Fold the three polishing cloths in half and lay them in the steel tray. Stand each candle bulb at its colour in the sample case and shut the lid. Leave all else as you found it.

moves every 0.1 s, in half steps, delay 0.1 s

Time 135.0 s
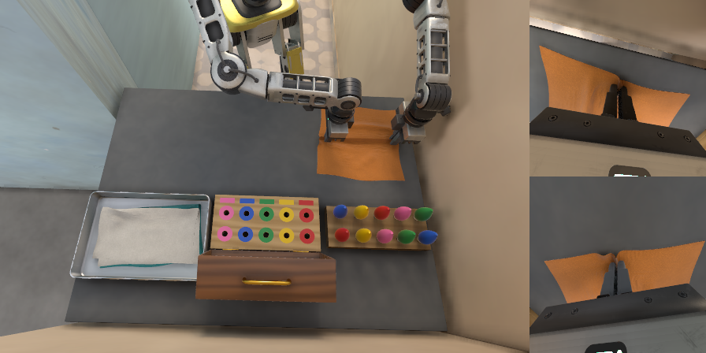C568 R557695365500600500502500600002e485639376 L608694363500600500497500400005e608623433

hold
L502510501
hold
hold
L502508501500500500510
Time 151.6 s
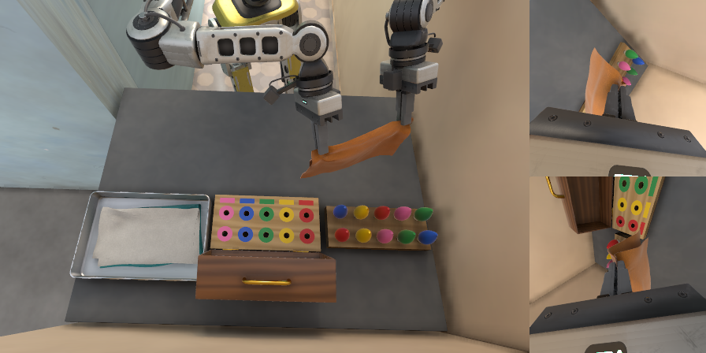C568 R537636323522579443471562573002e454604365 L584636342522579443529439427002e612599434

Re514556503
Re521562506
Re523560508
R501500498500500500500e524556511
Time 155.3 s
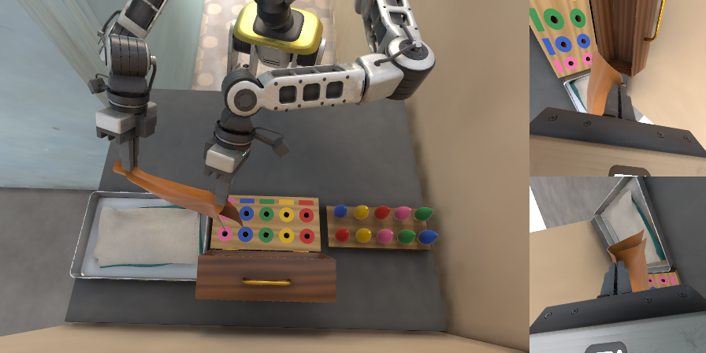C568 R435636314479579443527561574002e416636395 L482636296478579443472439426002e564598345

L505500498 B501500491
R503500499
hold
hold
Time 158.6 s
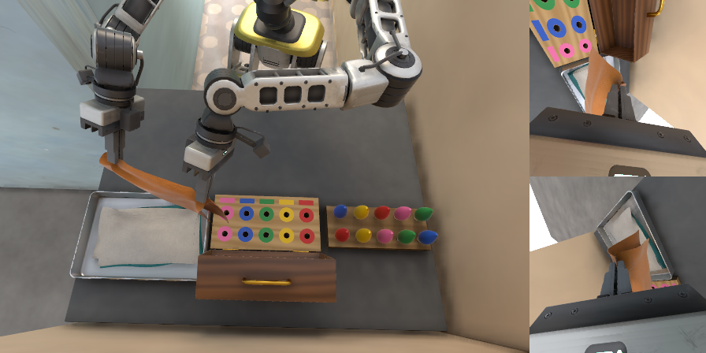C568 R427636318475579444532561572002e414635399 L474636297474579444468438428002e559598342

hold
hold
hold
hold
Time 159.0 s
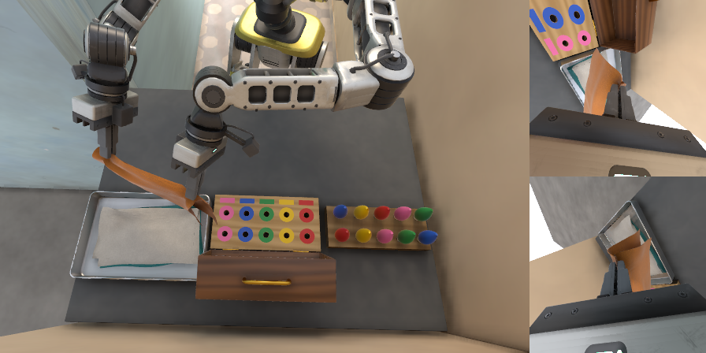C568 R424636320474579445533561571002e413635402 L470636298473579445466438429002e556598340

hold
hold
hold
hold
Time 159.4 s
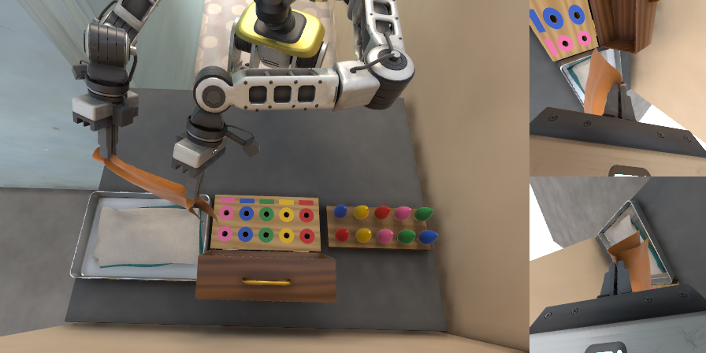C568 R424636320474579445533561571002e413635402 L470636298473579445466438429002e556598340

hold
hold
hold
R499500497
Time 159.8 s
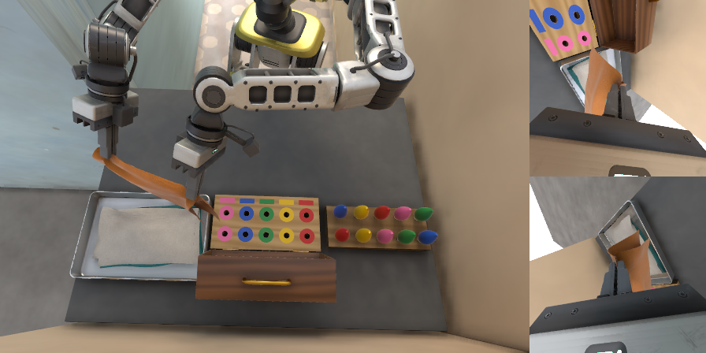C568 R424636320474579445533561571002e413635402 L470636298473579445466438429002e556598340

R493500489497496501500e490490503 L497500497497496501500
R487500476495492502500e480480508 L492500493495492502500
R477500459491486501500e473472509 L487500489491486501500
R472500449489482502500e478476509 L485500482489482502500
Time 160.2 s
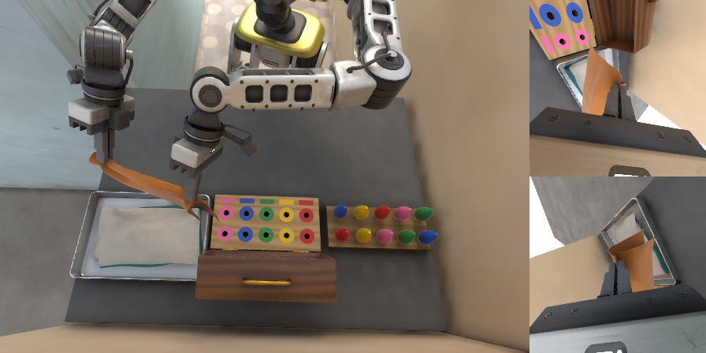C568 R423636316475577441530564571002e411633403 L469636297475577442470436429002e555598341

R471502447489482502500 L482502479488482504500
R473502445489482502500 L482504479488482504500
R473504445488480504500 L483504477489482502500
R473504445488480504500 L481504476489482502500
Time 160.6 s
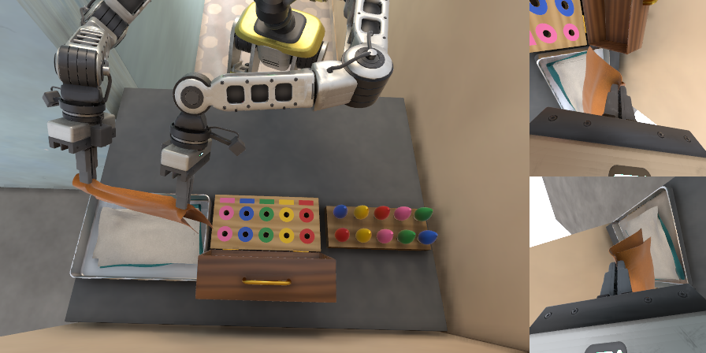C568 R416637304483572433519570569002e408630403 L465636292482571432481430431002e547599342

R475506448486482503500 L482506474488480504500
R477508447486482503500 L483508472488482504500
R477510447486484503500 L481508472486486503500
R475510446484488503500 L480512469482488502500
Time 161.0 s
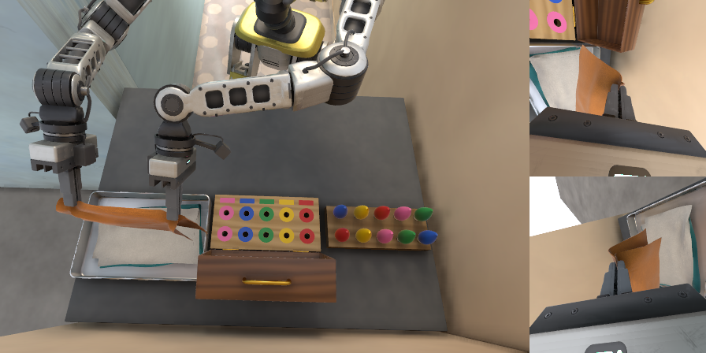C568 R411638292491565424508576564002e409629402 L461638287490565424492424436002e538600344

R475516446482492502500 L476518466482490502500
R475522446481492499500 L476522461482492502500
R480526450481492499500 L480526463483492500500
R486530457482492502500 L485530465483494500500
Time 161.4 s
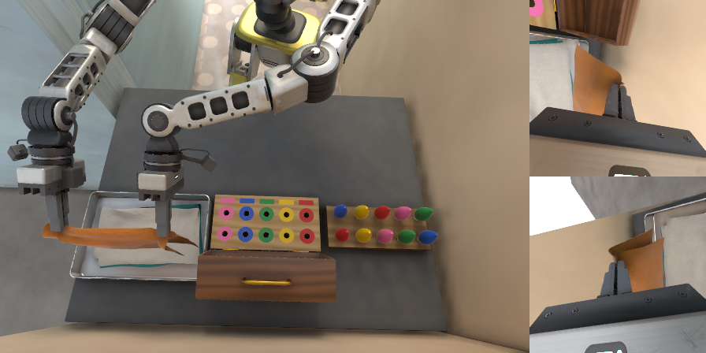C568 R405642281496554416503584554002e413628398 L456642279495554416498416446002e528605348

R492538463484496503500 L490538469483496500500
R497542469487500501500 L496542471485498501500e470528523
R499540478489500500500 L499538478489500500500
R500532487492500499500 L501530485493500502500
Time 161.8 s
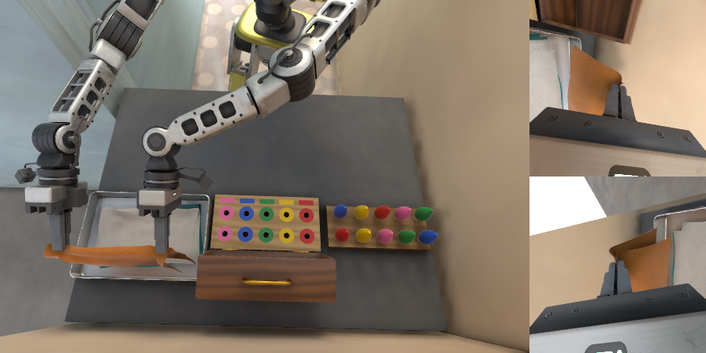C568 R404650273498545411501589545002e420628393 L455650272498544410499410456002e519611354

R502518494
R501506498 L500506500
hold
hold
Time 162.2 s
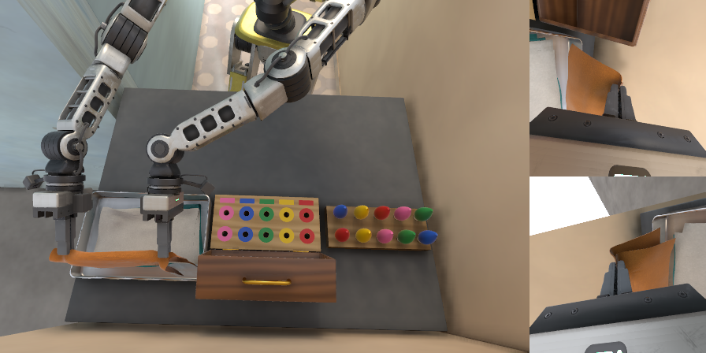C568 R404654272498542409501591542002e423628392 L455653271498542409500409458002e517614355

hold
hold
hold
L502498501
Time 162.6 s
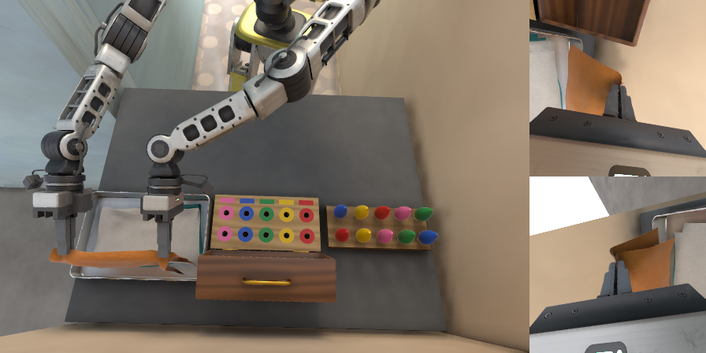C568 R404654272498542409501591542002e423628392 L455653271498543410500409457002e517614355

hold
hold
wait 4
R500502500 L500502500
R500508500 L500508500
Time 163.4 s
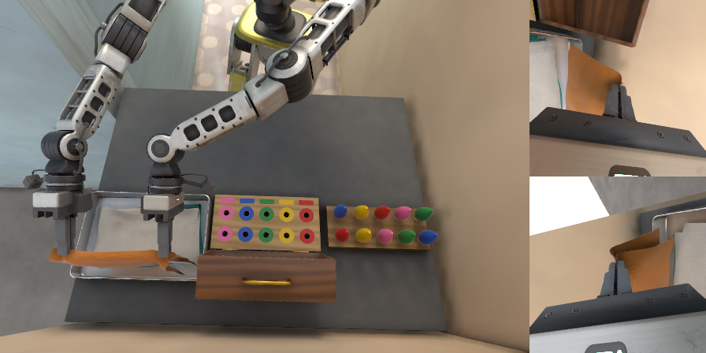C568 R404654272498542410501591542002e423628392 L455653271498543410500409457002e518614355

R500516500 L500516500498500499500
R500526500497500501500 L500528500
R499534502 L499534502e487514512
R499536508504500500500 L500534506504500500500
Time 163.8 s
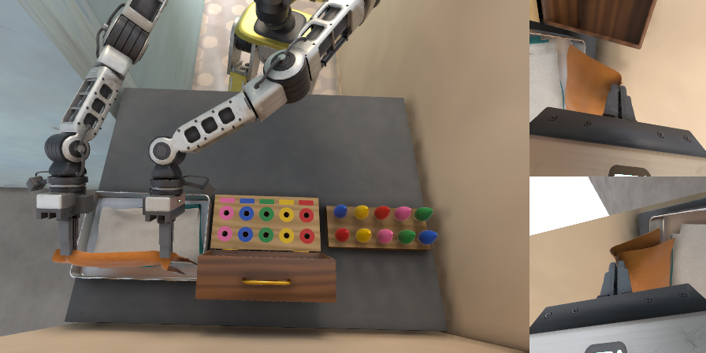C568 R404657272498542409501591542002e424629391 L455657271498542409499409458002e517616356

R499528515511500500500 L500526513511500500500
R501520522515500499500 L500522523517500500500
R500516530520500499500 L502516530519500501500
R500516534522500499500 L501514532522500499500
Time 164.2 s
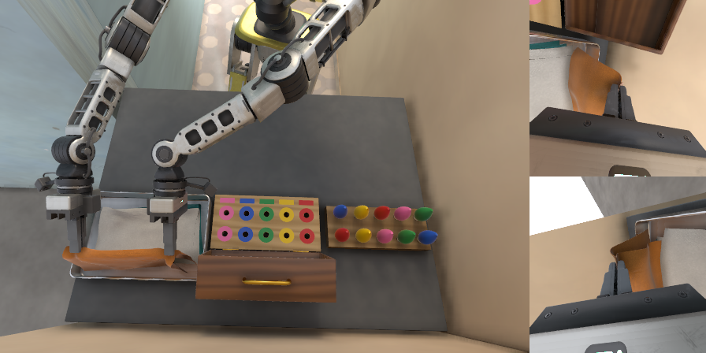C568 R404663275498548412501588548002e423632393 L455663274498548413499413452002e517617356

R500518534522500499500 L501518532522500499500
R501524532522500499500 L501524532522500499500
R500528534522500499500 L500528534522500499500
R500530534522500499500 L502532535522500499500
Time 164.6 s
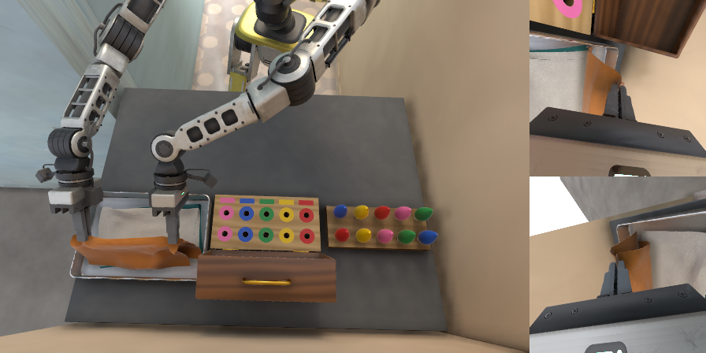C568 R404667282498561421502579561002e418633396 L455667281498561421499421439002e520615354

R501530532522500499500e500508504 L503532533522500499500
R501530532521500501500e500508504 L501532532522500499500
R502532530519500501500 L499532532519500501500
R500532530517500500500 L500530530517500500500
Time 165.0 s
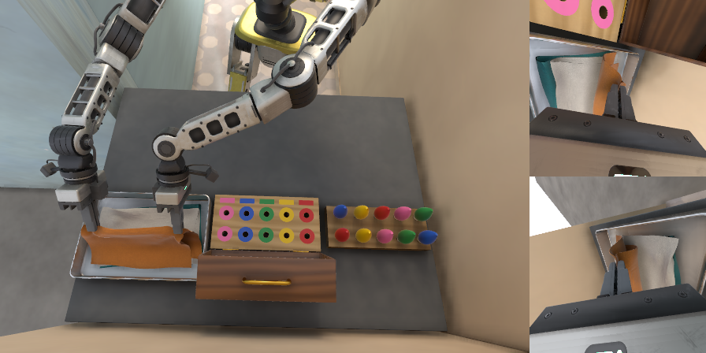C568 R405674289498573432502568573002e417635398 L455674288498573432498432427002e521616353

R502532530518500498500 L502530529518500498500
R502530530520500499500 L502532530520500499500
R500530530519500501500 L499530532519500501500
R502528530517500500500 L499528532517500500500
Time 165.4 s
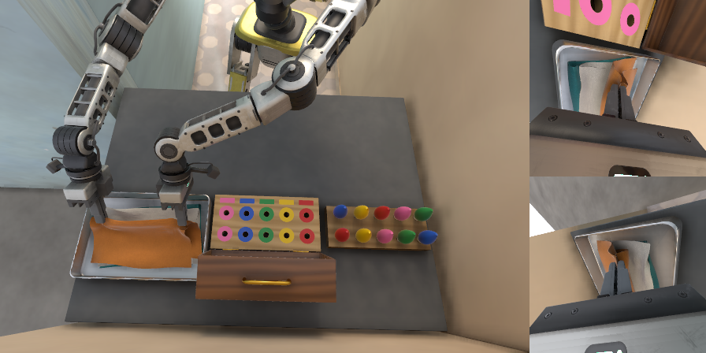C568 R404681296499582442502558582002e416635399 L455681295498582443498443418002e521619353

R501528532517500500500 L502528530517500500500
R499522525515500499500 L501524526515500499500
R500516517511500500500 L502516518511500500500
R501508509 L500508511
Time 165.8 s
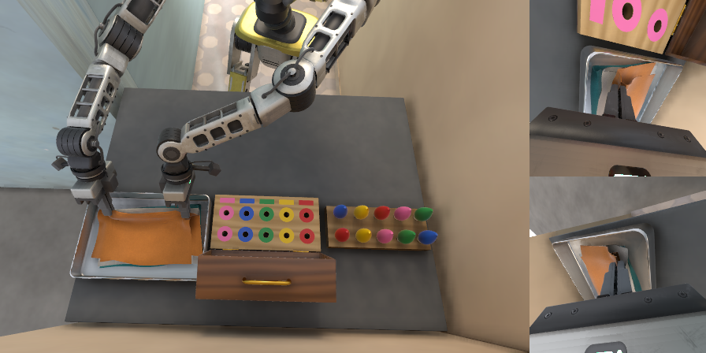C568 R404687302499588453502547588002e416636400 L455686301498588453498453412002e521621354

hold
hold
hold
hold
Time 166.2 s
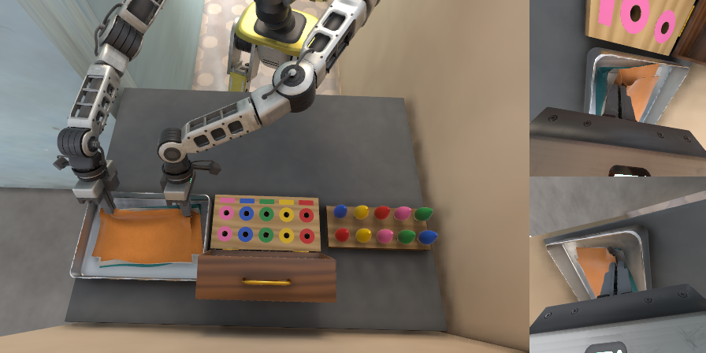C568 R405688303499589455502545589002e416636400 L455687303498589455498455411002e521621354

L500500500500500500514
hold
hold
hold
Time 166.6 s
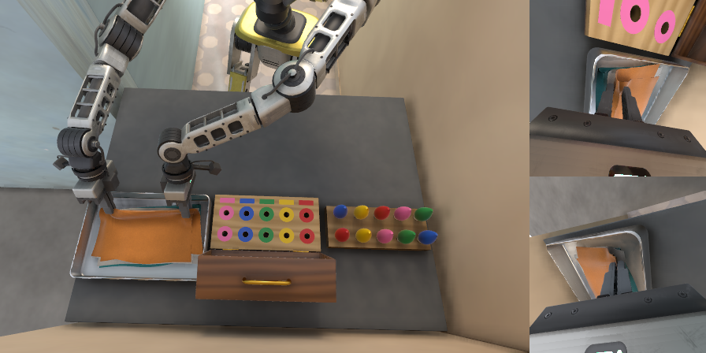C568 R405688303499589455502545589002e416636400 L455687303498589455498455411016e521621354

L499498502
L500494504503500499500
L500486504506500500504
L500476504511500500500
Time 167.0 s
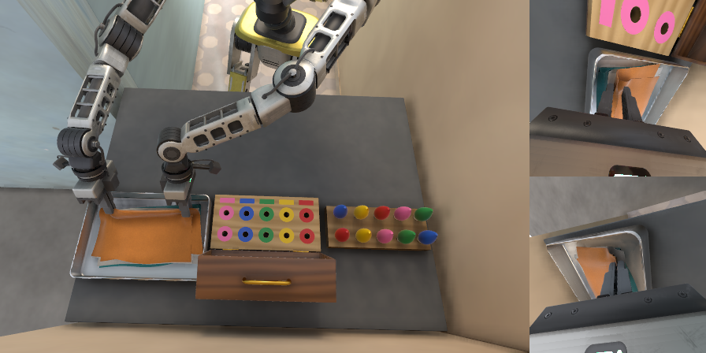C568 R405688303499589455502545589002e416636400 L456686303499590456498456410016e522621354

L499470502515500499509
L499464497517500500500
L498466493517500500505
L500474489515500499500
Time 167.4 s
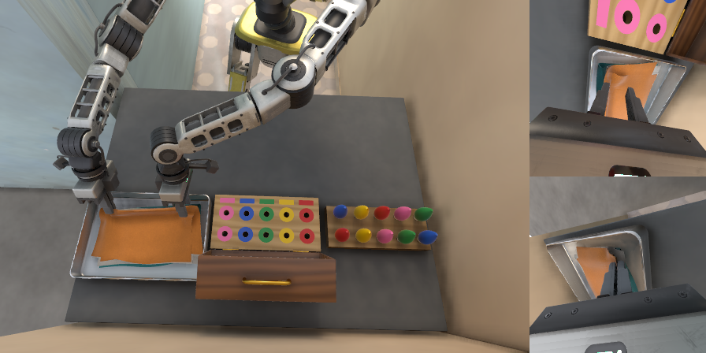C568 R405688303499589455502545589002e416636400 L455680303498594466498466406035e520618354

L501488492511500500500
hold
hold
L500500500500500500500
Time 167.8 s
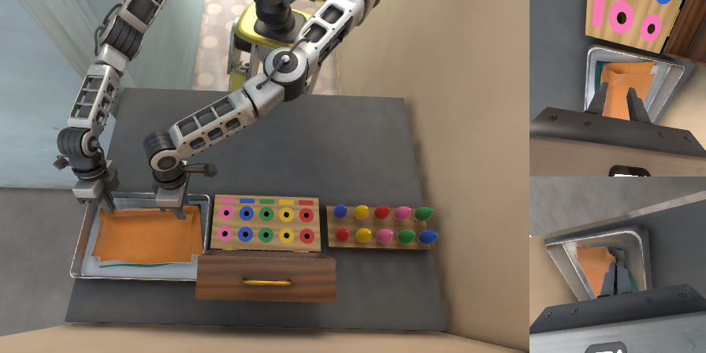C568 R405688303499589455502545589002e416636400 L456677302499596473498473404035e516616357

hold
hold
L497502501503500503500
L497506501507502509496
L497510501512502515500
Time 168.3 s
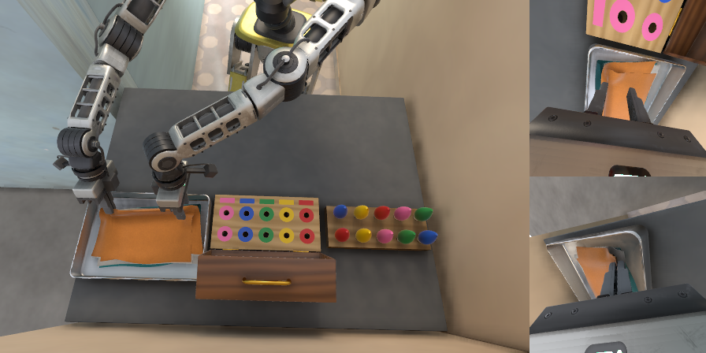C568 R405688303499589455502545589002e416636400 L455677302497597474498474403035e516616357

L495512502515504518496
L494512504514504520500
L494512504514504520497
L495514502516504521500
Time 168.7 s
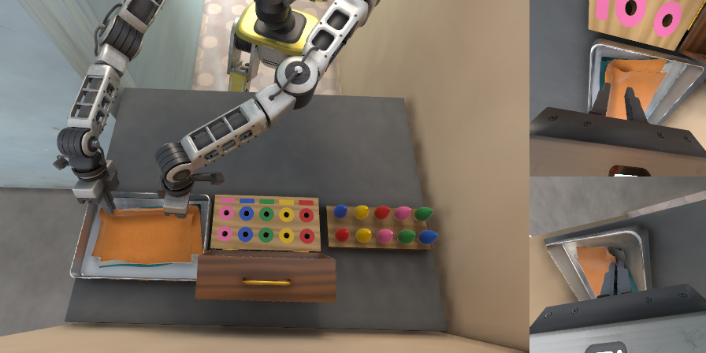C568 R405688303499589455502545589002e416636400 L454680302483597484498484401024e521618353

L494514504516502521500
L495510502513502516500
L497508501508502512500
L497514501506502507500
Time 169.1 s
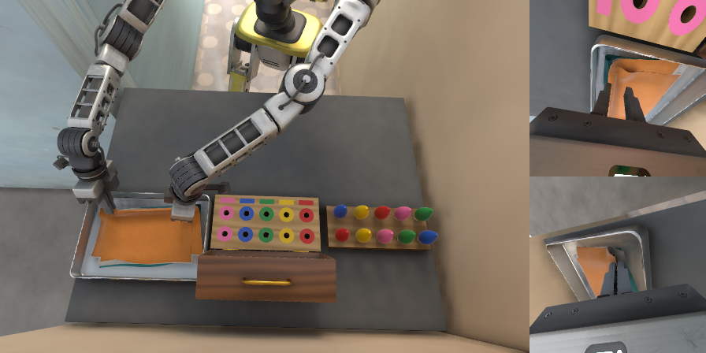C568 R405688303499589455502545589002e416636400 L453682303470595495498494400024e524621352

L500522500506500502497
L499526502
L499524502
L500520500
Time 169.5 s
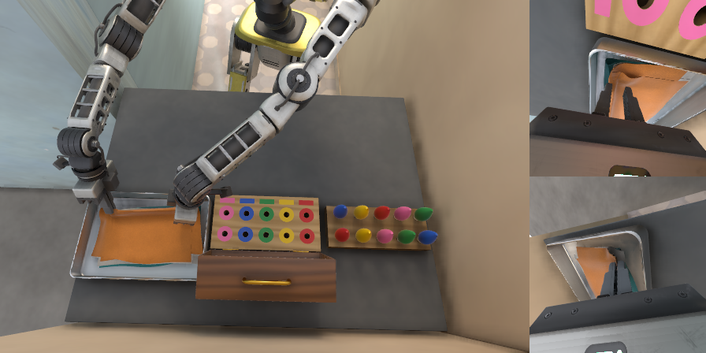C568 R405688303499589455502545589002e416636400 L453687303468595498498497400021e522622354

L500516500
hold
hold
L499500497
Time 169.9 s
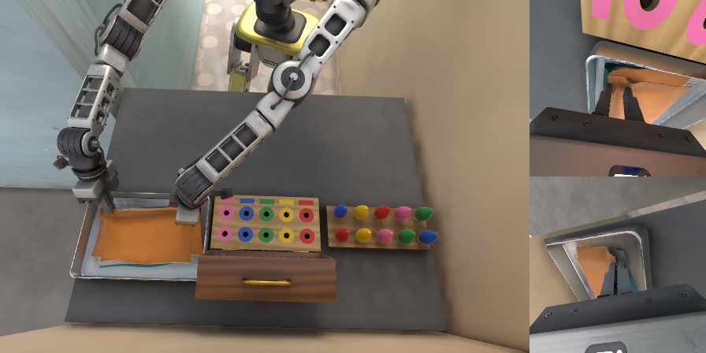C568 R405688303499589455502545589002e416636400 L453690303468595498497497400021e519623356

hold
hold
hold
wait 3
L501502503500500500497
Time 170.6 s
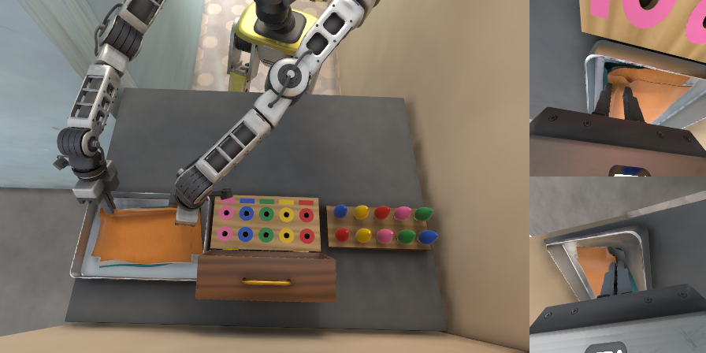C568 R405688303499589455502545589002e416636400 L453690303468595498498497400021e517622357

L500504504500500500490
L500504506
L500502506503500499496
L502502507
